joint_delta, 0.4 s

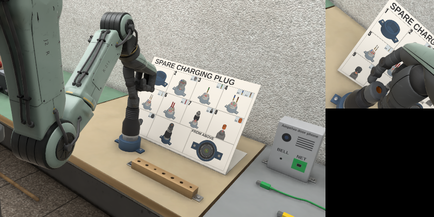R joints -5 1 133 -9 -97 10, 521 24 174, 0 0 -100, 99 -16 0, 5, tips 0 39 149, 40 72 151, 8 54 84, -13 51 74. Torso joints 687. Camera -284 -412 504, 86 36 -36, 42 -90 12

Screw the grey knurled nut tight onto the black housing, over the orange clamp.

R500500500500500500495t511499500i491499498m500500499r500500499
